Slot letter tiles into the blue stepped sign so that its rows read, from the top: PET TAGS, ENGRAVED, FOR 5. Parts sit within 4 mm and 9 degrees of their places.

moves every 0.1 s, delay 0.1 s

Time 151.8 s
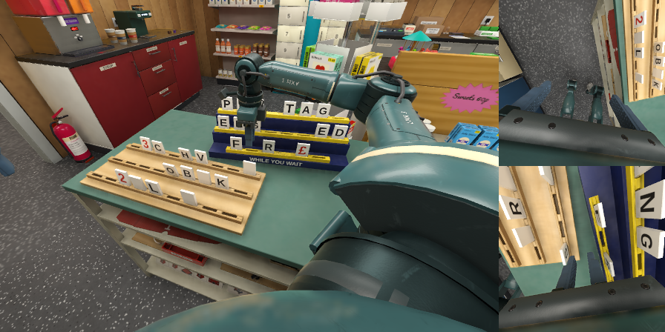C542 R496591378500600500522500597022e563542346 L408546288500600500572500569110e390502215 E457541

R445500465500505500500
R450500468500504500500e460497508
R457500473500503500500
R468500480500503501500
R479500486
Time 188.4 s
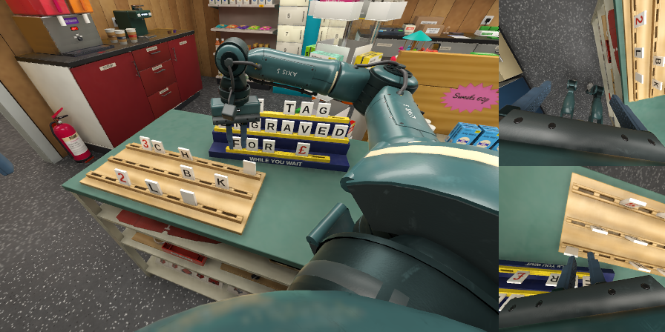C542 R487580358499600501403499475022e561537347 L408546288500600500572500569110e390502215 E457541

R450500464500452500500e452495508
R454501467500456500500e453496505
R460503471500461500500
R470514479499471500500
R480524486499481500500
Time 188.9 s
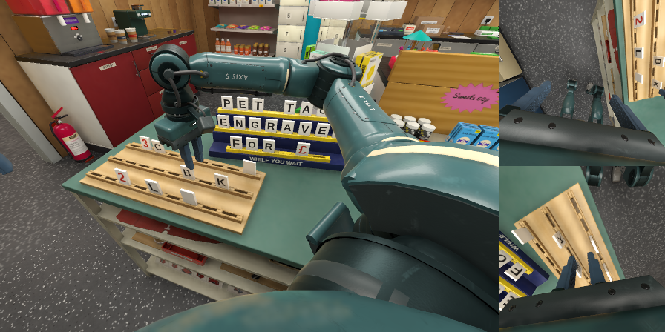C542 R463581340499600500452500413022e537535350 L408546288500600500573500569110e391501216 E457541

R490529493500490501500
R496529497
R499525500
R500519500500500500500
R500511500
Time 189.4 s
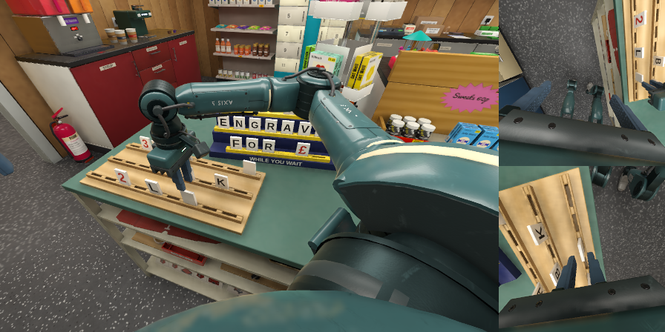C542 R457594336499600500468499405022e532541350 L408546288500600500573500569110e390501215 E457541

R500505500
hold
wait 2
R500500500
R499503501
R498508502
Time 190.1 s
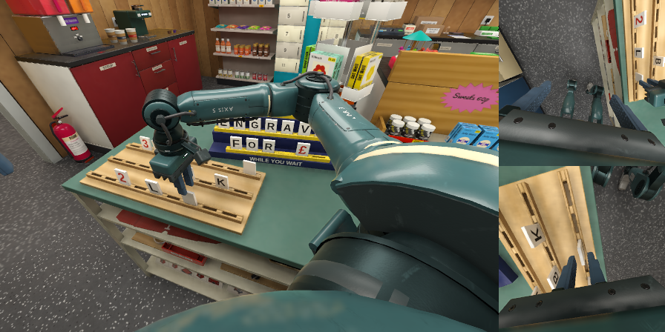C542 R457597336499600500468499405022e532542350 L408546288500600500572500569110e390501215 E457541

R498513502499500499500
R499516502
R499515501
R500513500
R500509500
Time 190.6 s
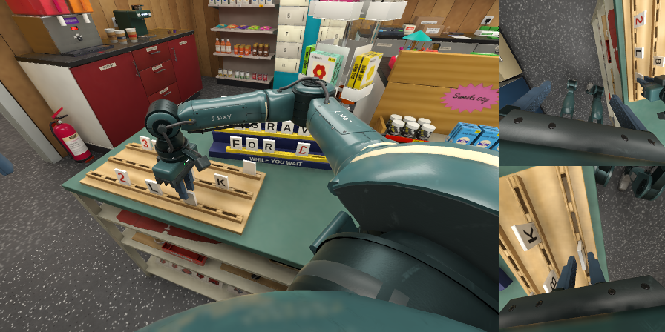C542 R457603337500600499468499405022e531545350 L408546288500600500572500569110e390501215 E457541

R500505500
R500502500500500500478
hold
hold
hold
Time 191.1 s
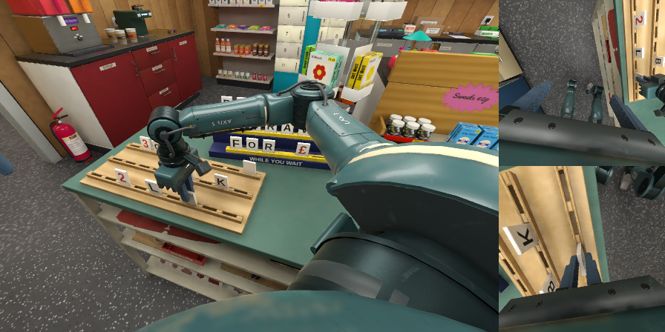C542 R457606337500600499468499405010e531546350 L408546288500600500572500569110e390502215 E457541

hold
hold
R500497500
R500493500
R501481500500501500500
R502465501500502500500
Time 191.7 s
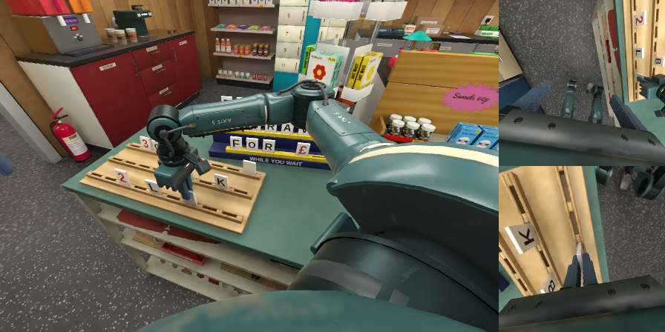C542 R457605337500600499468499405006e531546350 L408546288500600500572500569110e390501215 E457541

R509454504500508500500
R520453509500516500500
R534461515500528500500e533481499
R546474521500538500500
R554486525500545500500
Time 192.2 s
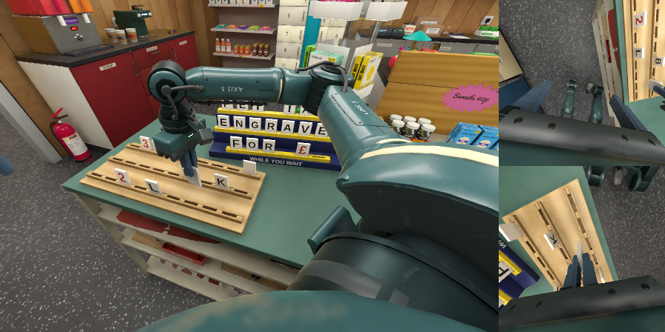C542 R465584340499600499447499415006e539537350 L408546288500600500572500569110e390501215 E457541

R558495527500549500500
R559499527500550499500
R559500526500549499500
R559500526500549500500
R559501527500549500500e546502475
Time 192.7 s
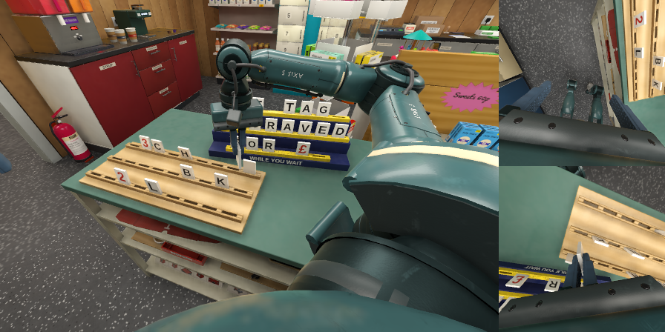C542 R494580354499600500401499484006e568537344 L408545288500600500572500569110e391501215 E457541

R559501527500550500500
R558500527500550500500
R559500526500550499500
R558500527500549499500
R558500526500549500500
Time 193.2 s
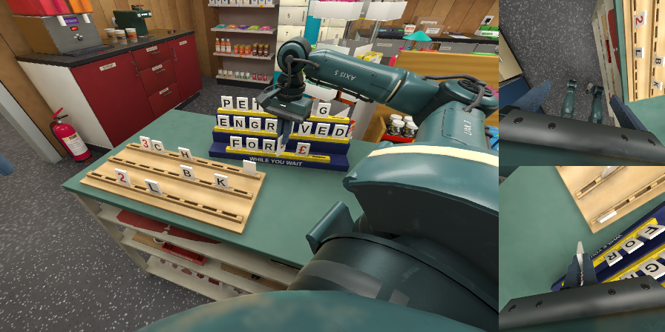C542 R524581368499600500426499567006e589540331 L408546288500600500573500569110e390502215 E457541

R557500526500548500500
R553500524500545500500
R546501521500539499500
R534505516500529499500
R522511510500518500500
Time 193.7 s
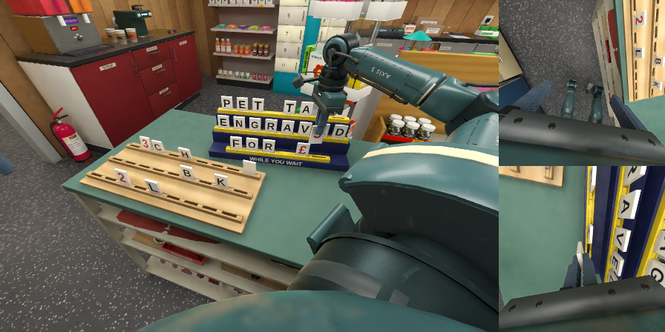C542 R552581381499600500498500600006e597541322 L408546288500600500572500569110e390501215 E457541

R511520505501509500500
R504527502e503504496 Le500500500
R501528501500501500500
R499522500500500500500
R500516500
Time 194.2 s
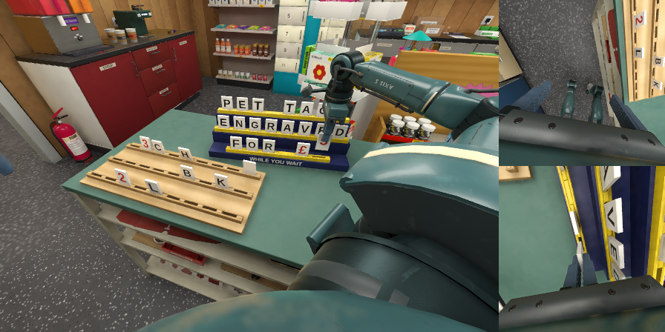C542 R559591384500600500517500599006e598542320 L408546288500600500572500569110e390501215 E457541

R500509500
R500504500
hold
hold
hold
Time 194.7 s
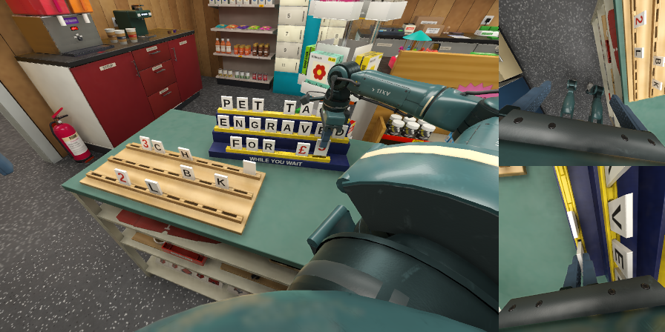C542 R559596384500600500516500599006e599542320 L408546288500600500572500569110e390501215 E457541

R498501500
R497502499500500501500
R498505499
R501507499
R503509500
R502510500
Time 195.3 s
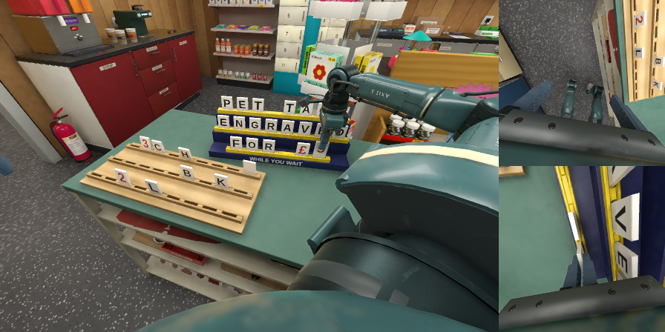C542 R558598384499600500516500599006e599542320 L408546288500600500573500569110e390501215 E457541

R500509500
R499507500
hold
hold
hold
R500501500500500500516
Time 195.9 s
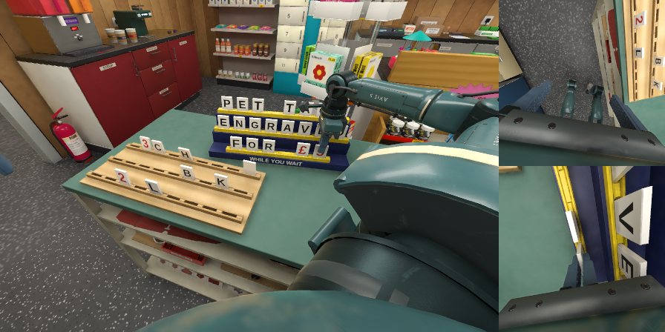C542 R558601384499600500517500599006e599542320 L408546288500600500573500569110e390501216 E457541

R500499500
R500495500
R500488499
R499479499
R496475499
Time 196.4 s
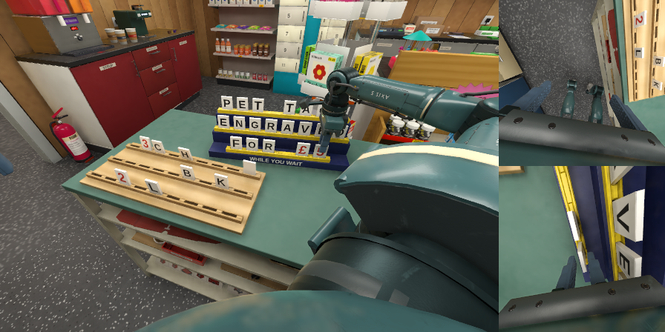C542 R558598383499600500516500599022e599542320 L408546288500600500572500569110e390501215 E457541

R487480497500501500500
R475489494500502500500
R459496490500503500500
R446499487500504500500
R438500485500505499500
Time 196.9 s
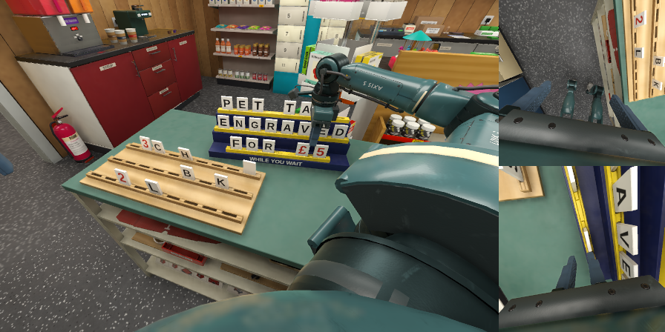C542 R545591380499600501520500598022e596541323 L408546288500600500572500569110e390501216 E457541

R435500484499505499500
R435500484499505500500
R437500485500504501500e465496527 Le500500500
R442500486500504500500
R450499488500504500500
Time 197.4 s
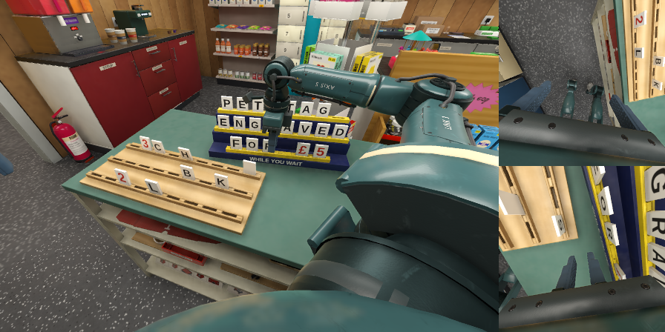C542 R513591372500600500527500596022e581540337 L408546288500600500573500569110e390501215 E457541

R463501491
R476501494500502501500
R488504497
R496507499
R499512500
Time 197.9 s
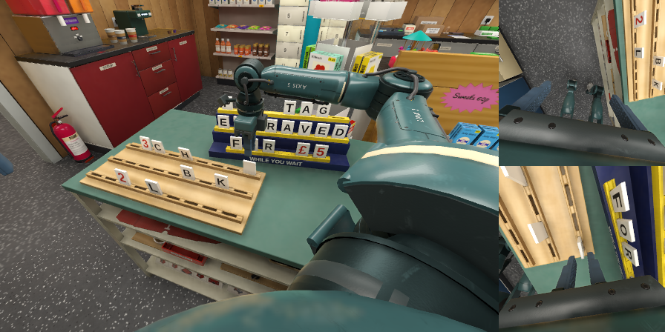C542 R498592368500600500532500595022e569539344 L408546288500600500573500569110e390501216 E457541

R500514500
R500512500
R500507500
hold
hold
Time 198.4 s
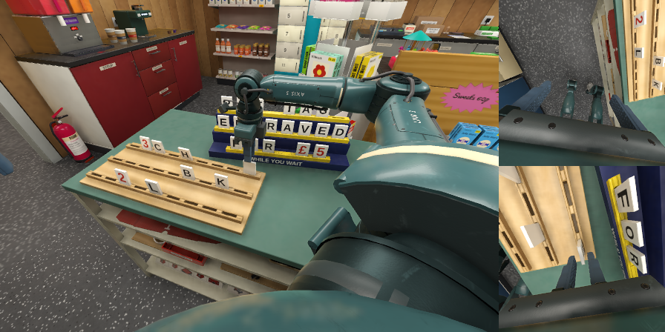C542 R498597368500600500531500595022e569541344 L408546288500600500572500569110e390501215 E457541

hold
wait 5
R501505499
R501511498
R501515499
R500516500
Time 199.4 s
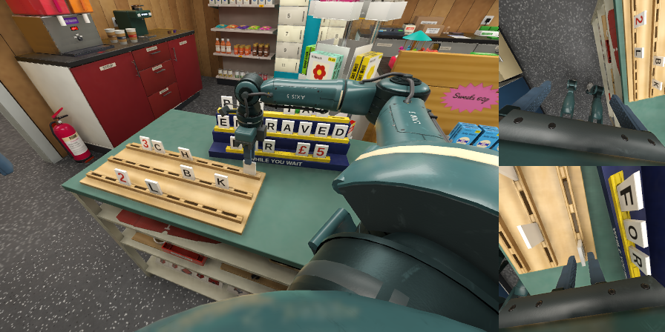C542 R498600368500600500532501595022e569541343 L408546288500600500572500569110e390501215 E457541

R500514500
R500511499
R500507500
R499503500500500500478
R500501500
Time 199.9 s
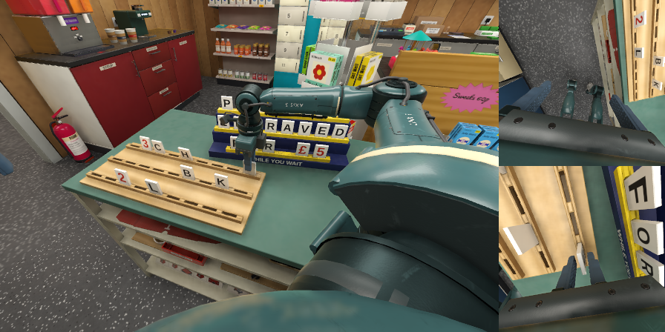C542 R498606368500600500532500595021e569543344 L408546288500600500572500569110e390501215 E457541

hold
hold
R500499500
R500495500
R500489500
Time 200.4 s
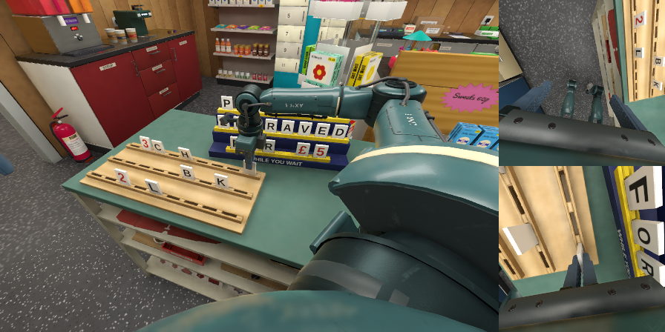C542 R498606368500600499531501595006e569543344 L408546288500600500572500569110e390501215 E457541

R501474501500501500500
R503460502500503500500
R510451505500511500500
R518448509499520500500
R529446516499531500500
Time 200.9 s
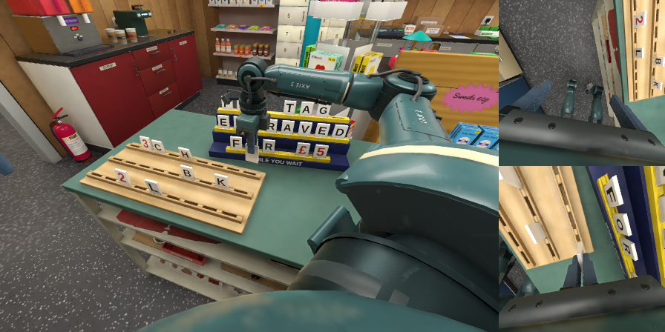C542 R501588369500600500541500591006e571540343 L408546288500600500572500569110e390501215 E457541

R538447520499540500500e513488492
R543447523499546500500e514488491
R543450523499546500500
R538461521500541500500
R533472518500536500500
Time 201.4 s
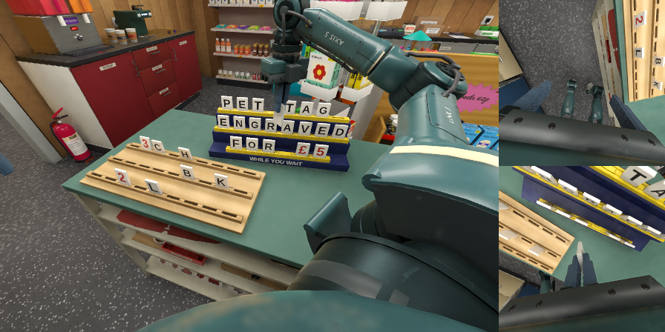C542 R521561380498600498592503540006e577534339 L408546288500600500573500569110e390501215 E457541

R531479518500534500500
R536485521500539500500
R541492523500544500500
R545497524500547500500
R545499525501548500500
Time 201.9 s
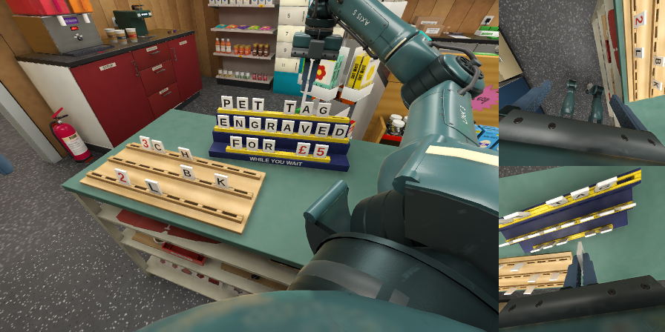C542 R540553391497600500595503470006e580532337 L408546288500600500572500569110e390501215 E457541

R544500525501548500500
R545501525501548500500
R545501525501548500500e497493502
R544501525501547500500e493491504
R540504523501544499500e490491505
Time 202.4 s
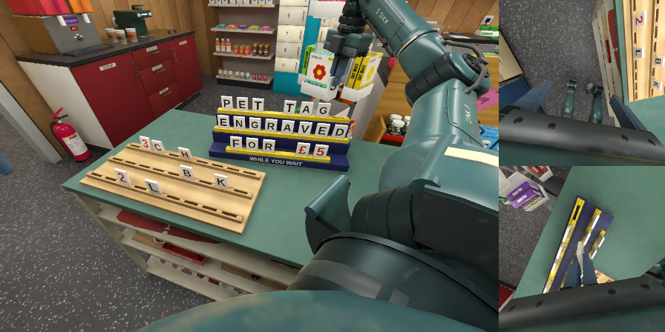C542 R563553404497600503539504408006e581531336 L408546288500600500573500569110e390502215 E457541

R535511521501539499500e490494505
R526521516501529499500
R518530511501519499500
R510534506501510500500
R504532503500504500500
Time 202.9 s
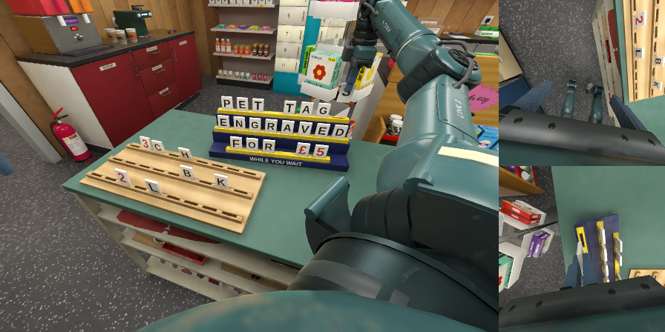C542 R578562412500600505485505401006e578530338 L408546288500600500573500569110e390501215 E457541

R500524501
R499517500
R500510500
R500505500
hold
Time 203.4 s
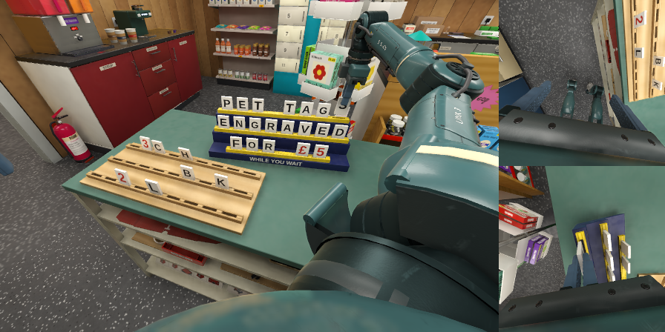C542 R578572413500600505484505401006e581534337 L408546288500600500572500569110e390502215 E457541

hold
R500500500
hold
R500501500
R500503498501500499500
R500505497
R499506498
R498508500
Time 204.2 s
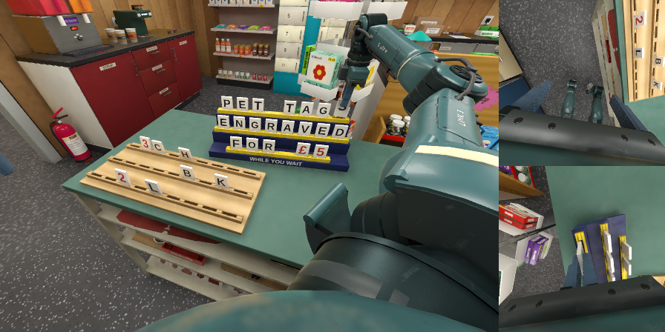C542 R578574412501600506484506401006e583535336 L408546288500600500572500569110e390502215 E457541

R498509501499501500500
R499510501498501500500
R500508501
R501507501499500500500
hold
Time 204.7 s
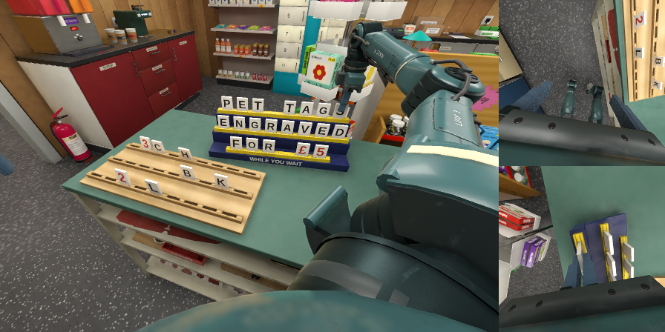C542 R578578412501600504483504402006e582536336 L408546288500600500573500569110e390501215 E457541

hold
hold
R500501500500500500516
R500500500
R500496500
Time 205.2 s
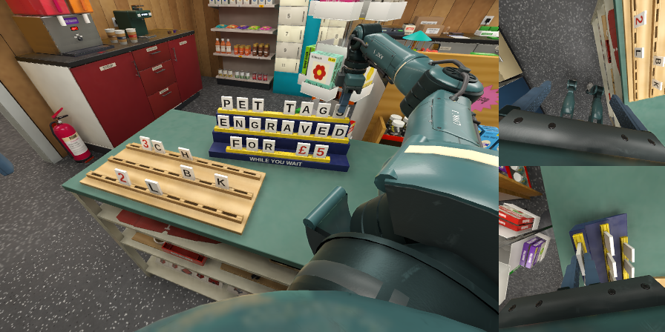C542 R578579412501600504483504402015e582536336 L408546288500600500573500569110e390502215 E457541

R500490499
R500481499
R500474500
R500476500
R500484500
